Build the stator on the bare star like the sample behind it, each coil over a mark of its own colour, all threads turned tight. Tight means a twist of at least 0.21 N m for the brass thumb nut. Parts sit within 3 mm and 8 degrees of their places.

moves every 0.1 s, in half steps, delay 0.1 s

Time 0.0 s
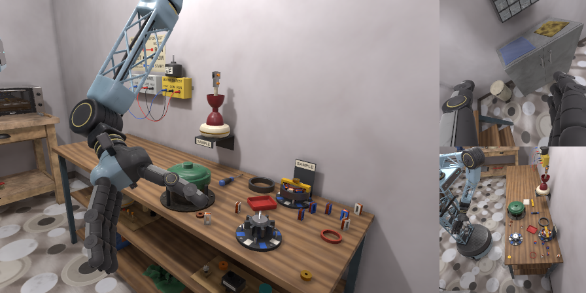C517 R471569347556550434418542461152t500408676i530590678m500590678r470590678e470433432

hold
B504500500
B515500500
B531500500
B545500500
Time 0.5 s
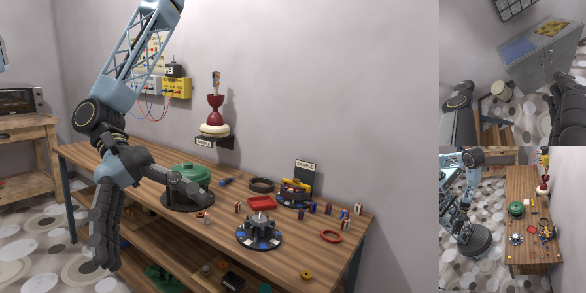C517 R473569349556550434418542461152t500408676i530590678m500590678r470590678e472433434

B556500500
B561500500
B563500500
B559500500
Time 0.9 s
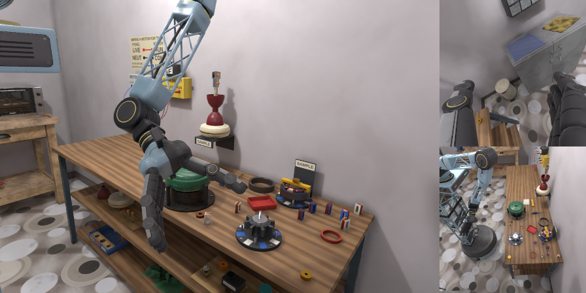C517 R492569362556550434418542461152t500408676i530590678m500590678r470590678e489433446

B551500500
B539500500
B524500500
hold
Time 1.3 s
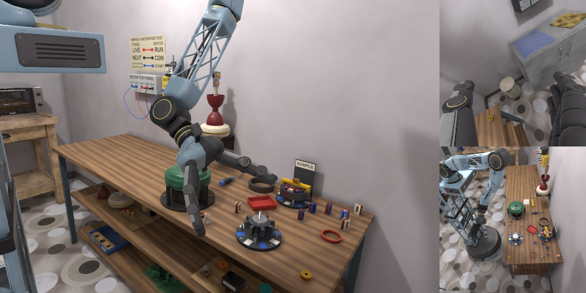C517 R508569373556550434418541462152t500408676i530590678m500590678r470590678e506433458

hold
hold
hold
hold
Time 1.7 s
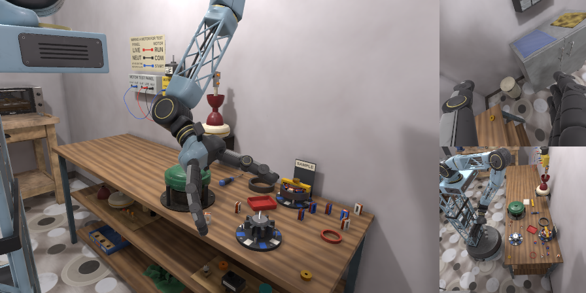C517 R509569374556550434418542461152t500408676i530590678m500590678r470590678e508433459

Ri500501499r500501499
Ri500509496r500509496
Ri500517491r500517491
Ri500526485r500526485
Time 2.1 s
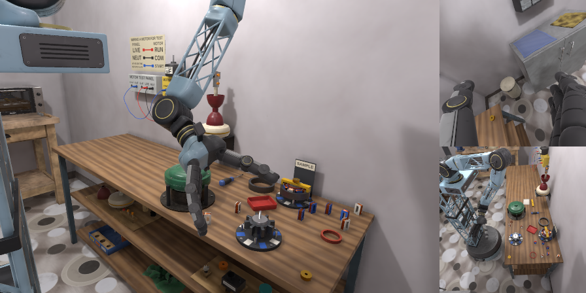C517 R509569374556550434418542461152t500408676i530595676m500590678r470595676e508433459

Ri500521487r500521487
Ri500515490r500515490
Ri500509492r500509492
hold
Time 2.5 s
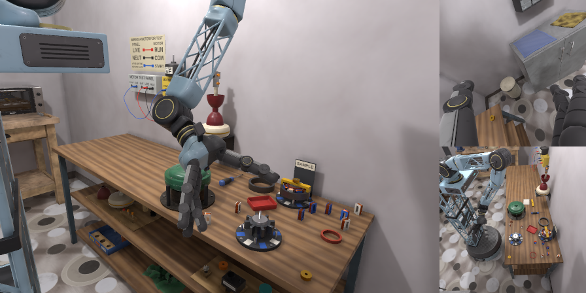C517 R509569374556550434418542461152t500407676i530621661m500590678r470621661e508433459

Ri500503497r500503497
hold
R498500499500502500500
R496502499503506499500
R492504499506510496500
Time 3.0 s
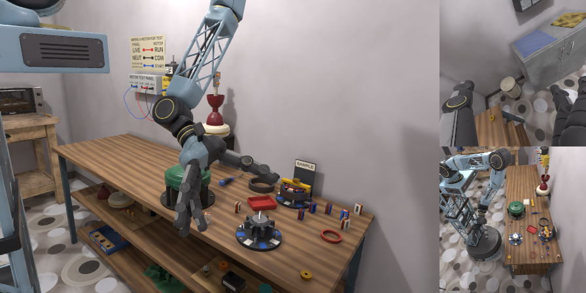C517 R509569374556550434418542462152t500407676i530625657m500590678r470625657e508433459

R490506499510514495500
R486508497513518494500
R482508498515522493500
R478510501516528491500
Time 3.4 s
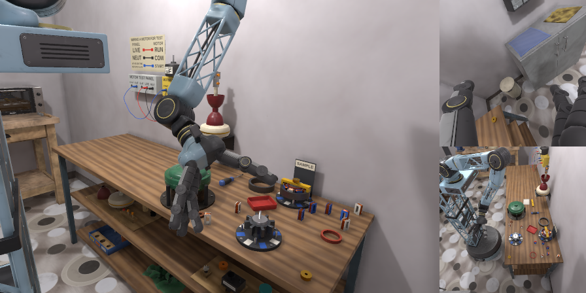C517 R507570373551552432416547472152t500407676i530625657m500590678r470625657e509431456

R476512502518532489500
R473514505521536488500
R471514509524540485500
R470514513527546484500
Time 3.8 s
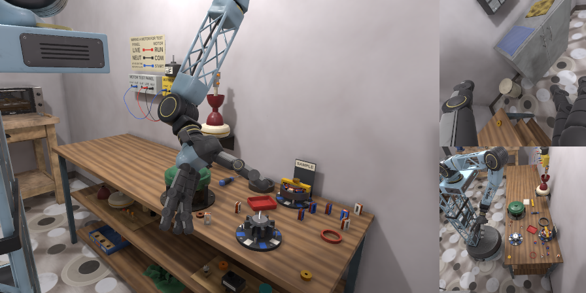C517 R501573374541558429417555497152t500407676i530625657m500590678r470625657e511427449

R468514519527550484500
R468516525529552483500
R470516532530556481500
R472514539530560481500
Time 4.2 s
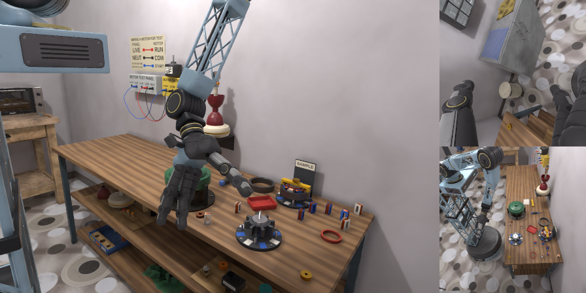C517 R496576377526566429427561530152t500407676i530625657m500590678r470625657e512420438

R476510547531562479500
R481508555532566479500
R485504562532568479500
R491500569532570479500
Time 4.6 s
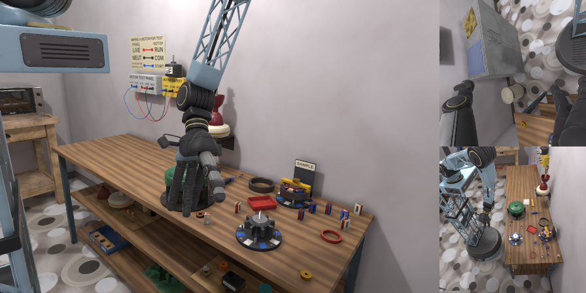C517 R490579387507579439463559572152t500407676i530625657m500590678r470625657e512412426

R499494576532572479500e485452427
R508488581532574479500e482450422
R518482584534576480500e478452423
R525476587534576480500e474452428
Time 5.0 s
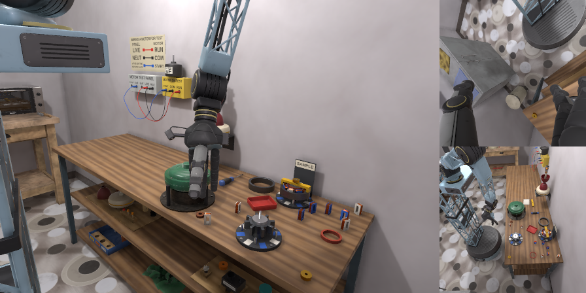C517 R489578401495589455506545589152t500407676i530625657m500590678r470625657e509402413

R535468590534576482500e472452429
R541462590533574484500e469454430
R550454587534574486500e466456431
R556446583536572489500e463456435
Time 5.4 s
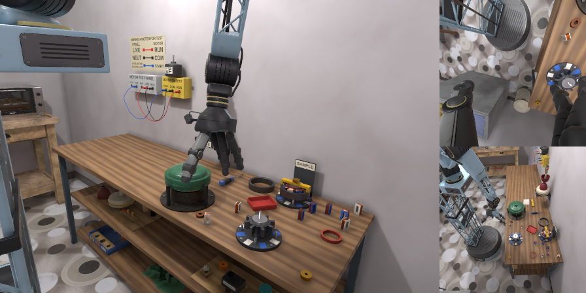C517 R496572422491598484562518576152t500407676i530625657m500590678r470625657e503393401

R562438578536570489500e462456438
R568434574536568489500e461460442
R571430569535566491500e460464444
R572426561534562493500e459466448
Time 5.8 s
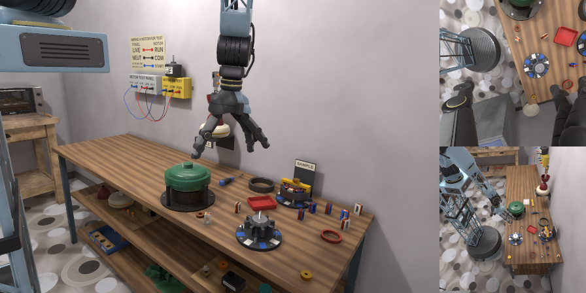C517 R506561436496600507590500544152t500407676i530625657m500590678r470625657e495384390

R570422554534560495500e459468452
R570420547534556495500e460468457
R568422542532550494500e462472462
R566422535529546495500e465474467
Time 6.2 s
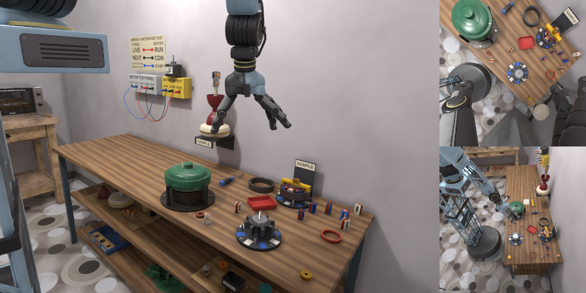C517 R521545449509595529600491500152t500407676i530625657m500590678r470625657e487376381

R560426529528542497500
R555428523528538497500
R549436517527534496500
R544440513522530497500
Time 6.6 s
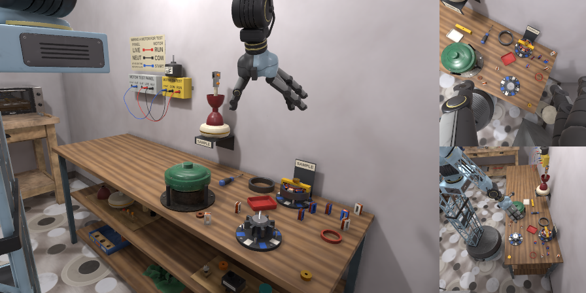C517 R536528457524587543593492464152t500407676i530625657m500590678r470625657e480371376

R538446511520526498500
R532454511518522498500
R526464505513518498500
R520470505511512498500
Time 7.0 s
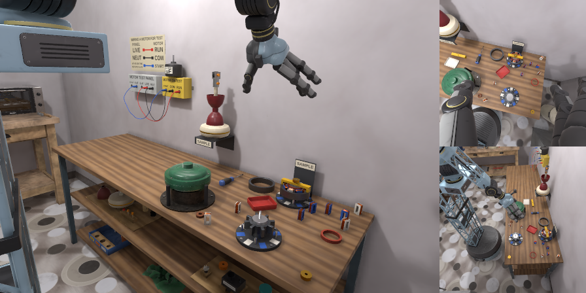C517 R544516459534580549584497446152t500407676i530625657m500590678r470625657e475368373

R513480505509508499500
R508490501
R504496499
hold
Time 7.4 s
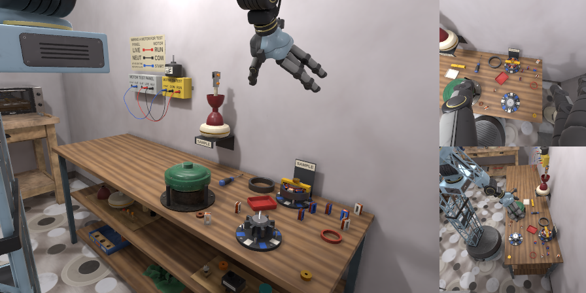C517 R547512460538577552580500441152t500407676i530625657m500590678r470625657e474367372

hold
hold
hold
R500504500
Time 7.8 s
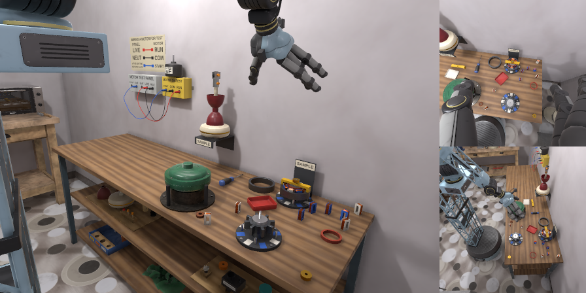C517 R547511460538577552581500441152t500407676i530625657m500590678r470625657e474367371

R499510502e497508509
R499522502e497520508
R498534499e497534503
R499544497500502500500e502542501
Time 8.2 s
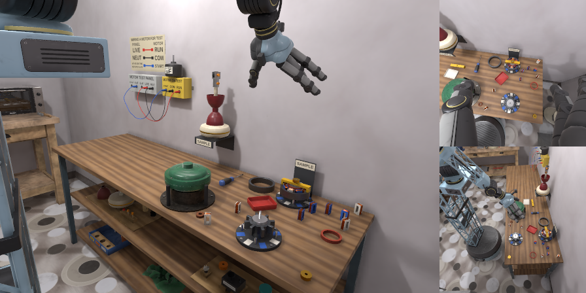C517 R547515460538577552581500441152t500407676i530625657m500590678r470625657e473369372

R501554498e506546506
R500552500e506546506
R499546502e502544505
R499542502e499542502
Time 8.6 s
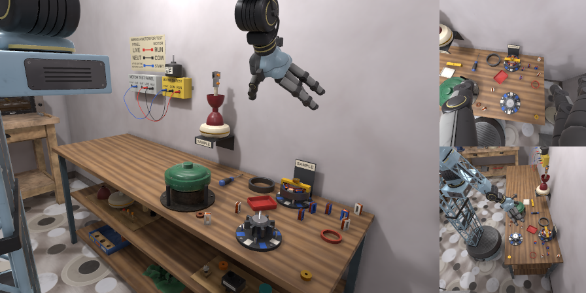C517 R547525460538577552580500440152t500407676i530625657m500590678r470625657e474378373

R500542500e499544502
R500544500e500544500
R500542500e498544499
R498544499e500544500
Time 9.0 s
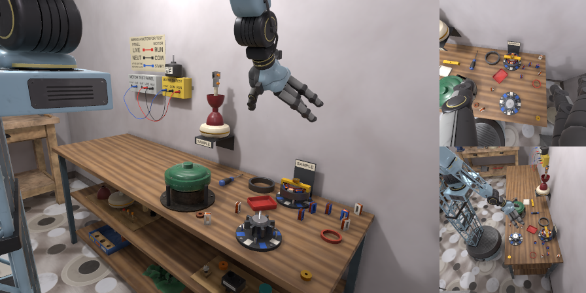C517 R547534460538577552580500440152t500407676i530625657m500590678r470625657e474387373

R500542500e498544499
R499546502e502546501
R500544500e500544500
R500542500e500542500
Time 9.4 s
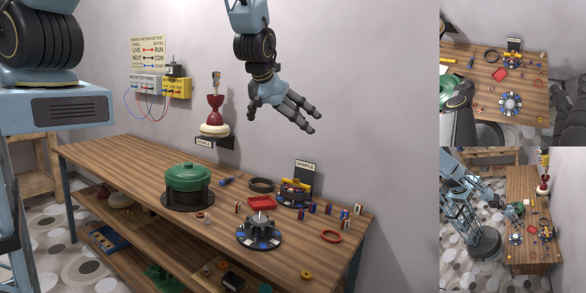C517 R547543460538577552580500440152t500407676i530625657m500590678r470625657e474396373

R500540500e498542499
R500544500e500544500
R500544500e499544502
R500544500e500544500
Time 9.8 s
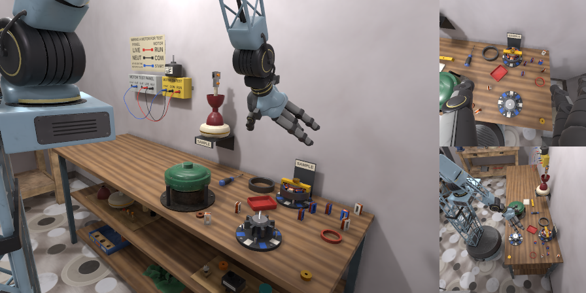C517 R547552460538577552580500440152t500407676i530625657m500590678r470625657e474405373

R500542500e498544499
R500540500e497544497
R500532500e492542493
R498522499e492530493
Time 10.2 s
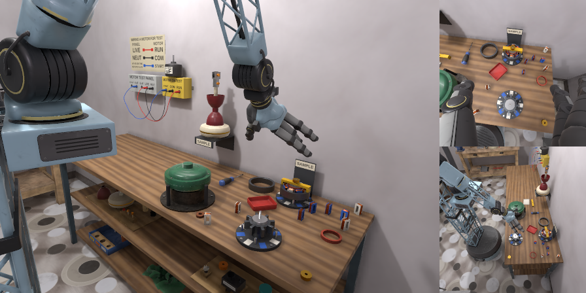C517 R547560460538577552580500440152t500407676i530625657m500590678r470625657e474414373

R498510499
hold
hold
hold
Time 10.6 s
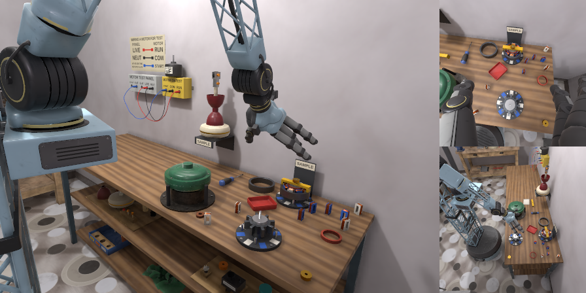C517 R547562460538577552580500440152t500407676i530625657m500590678r470625657e473417372

hold
R500502500
R500510500e501510498
R500524500e501526498
R500542500e502540501
R500552500e506548506
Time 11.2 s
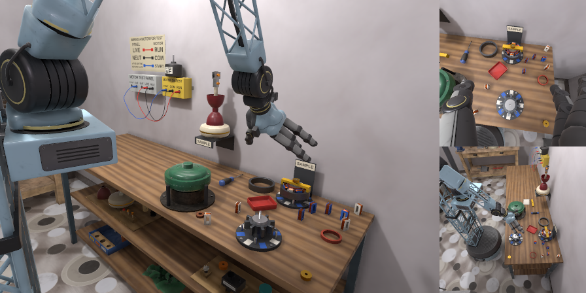C517 R547564460538577551580500440152t500407676i530625657m500590678r470625657e473419372

R500554500e506546506
R500548500e502544505
R499542502e499544502
R499534502e493540496
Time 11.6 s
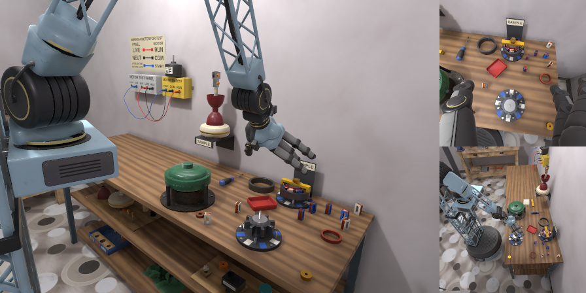C517 R547574460538577552580500440152t500407676i530625657m500590678r470625657e474429373

R500520500e490528492
Re494512494
hold
R500500500
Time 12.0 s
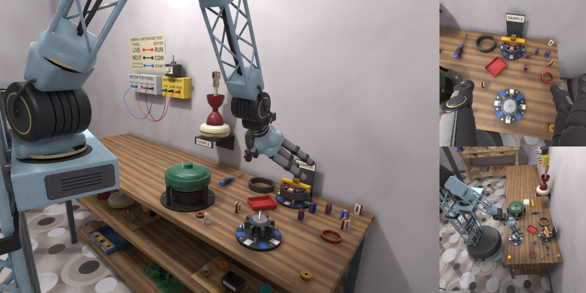C517 R547579460538577552580500440152t500407676i530625657m500590678r470625657e473435372

hold
hold
R509506505500508500500t500503500m500497500
R521512512499514502500t500506500m500494500
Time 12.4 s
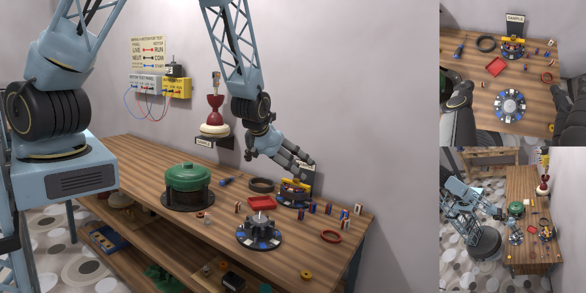C517 R547579460539577551580500440152t500408676i530625657m500590678r470625657e473435372

R530514519497520501500t500509500m500491500
R531514515497520501500t500510500m500491500
R529512514498522499500t500510499m500490499
R529514514497522501500t500508499m500490499
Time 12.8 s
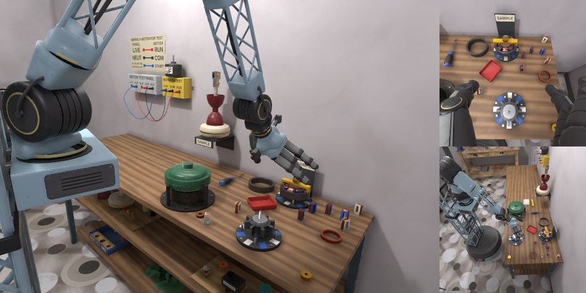C517 R553582463544577546572501430137t500419676i530625657m500579679r470625657e475432387

R532514517496522501500t500507500m500490500
R532514517496524501500t500506500m500490500
R532516517496524499500t500507500m500489500
R536516519498526499500t500507500m500489500
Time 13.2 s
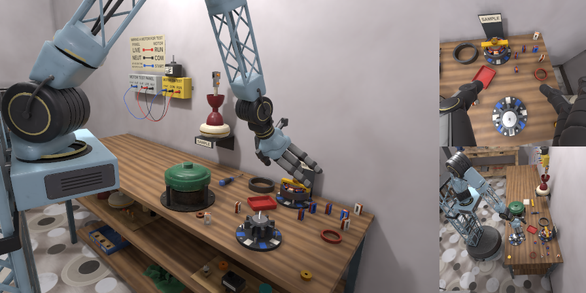C517 R559585465549578539561501421118t500426676i530625657m500567678r470625657e477432404

R537518517497526501500t500508499m500489500
R538518519497526501500t500508499m500489500
R537518521496526501500t500509500m500489500
R539518522496528501500t500509500m500489500
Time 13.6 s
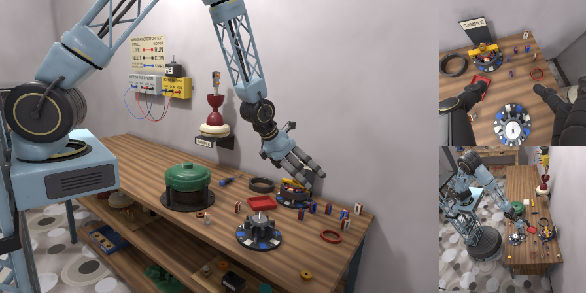C517 R567589469554579528545501411092t500436676i530625657m500552678r470625657e477434421

R542520521497528501500t500509500m500489500
R542522521497530501500t500509500m500488500
R542524521497530501500t500509500m500488500
R544522526497530501500t500510500m500490500
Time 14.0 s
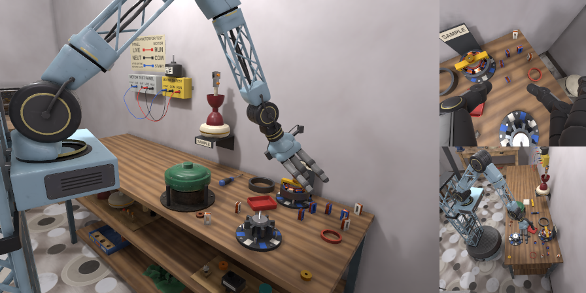C517 R575593472557580518529501404072t500445676i530625657m500540678r470625657e477439441

R545522524497532501500t500511500m500495500
R547524523497532501500t500511500m500497500
R548526525497534501500t500512500
R550526526498534499500t500512500
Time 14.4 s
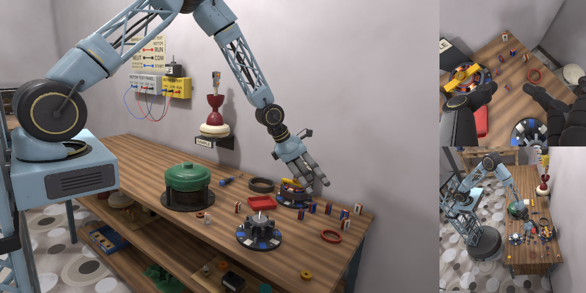C517 R584597477558582505508501400051t500456676i530625657m500531678r470625657e474449463

R552528526498534499500t500505499i500498502m500490498r500498502
R553528525497534501500t500501500i500501500m500499500r500501500
R553530525497534501500t500502500
R552530526497534501500t500503500m500504501
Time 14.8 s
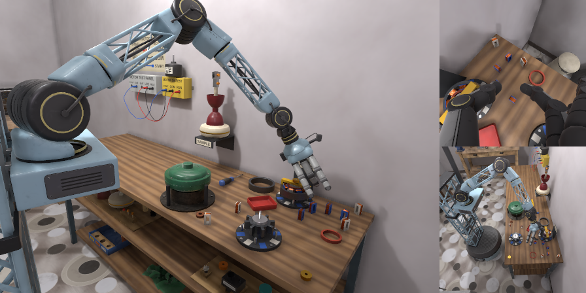C517 R595603483555583490481501402038t500465676i530625657m500526677r470625657e470468487

R550530526498534499500
R551530524500534500500
R552532522500532500500
R552534522500532500500
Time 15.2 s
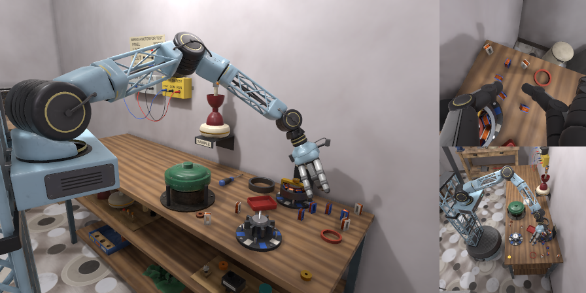C517 R605610488550584477459500409038t500468676i530625656m500529678r470625656e469493502

R550536521500530500500
R548538521502528501500
R547540518502528501500
R543546517502526501500
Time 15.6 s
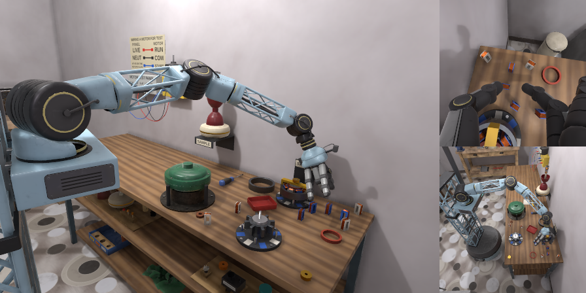C517 R615617492543584468440500420038t500468676i530625656m500529678r470625656e476516502

R533546515502520501500
R520538509502512501500
R509524503
R504512501501500498500
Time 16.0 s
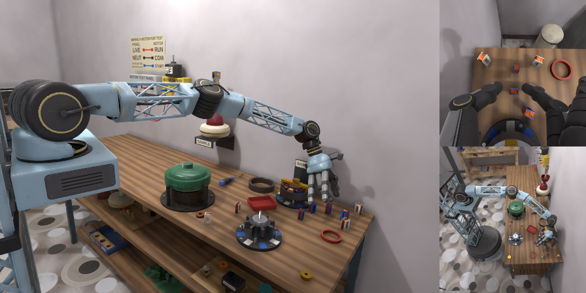C517 R620626495537585463430499429038t500468676i530625656m500529678r470625656e487532494

hold
hold
hold
hold
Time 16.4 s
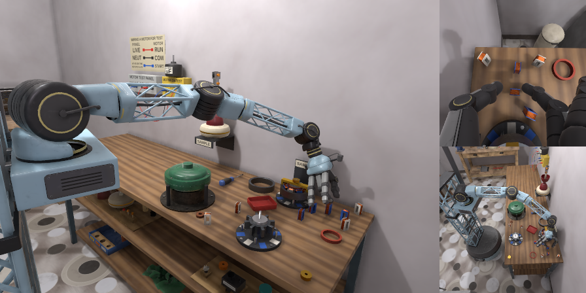C517 R621627495538585463430500428038t500468676i530625656m500529678r470625656e487534494

R492510497
R487520494500502500500
R487534495e494520506
R494538498t500501500m500498500e498528499
R499534497t500505500m500495500e501526496
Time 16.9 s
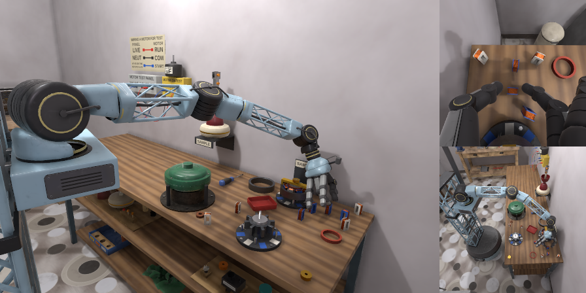C517 R619630494538585463430500429038t500468676i530625656m500529678r470625656e486535495

R501520498t500508500e501514496
R500508500t500505500m500495500e501506498
R500502500t500505500m500495500e500504500
Rt500504500m500495500
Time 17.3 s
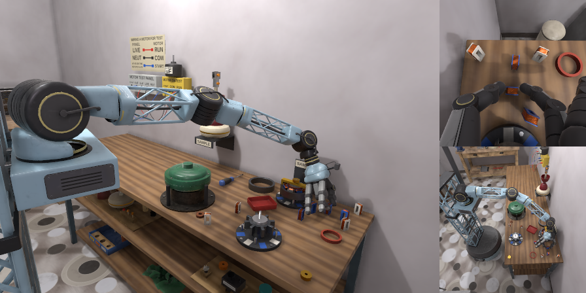C517 R619635494538585463430500429027t500474676i530625656m500524678r470625656e486539494

Rt500505498i500498502m500492497r500498502
Rt500515494i500495505m500477490r500495505
R498498499t500523490i500493506m500466482r500493506
R491488495500496500500t500521492i500492507m500469485r500492507
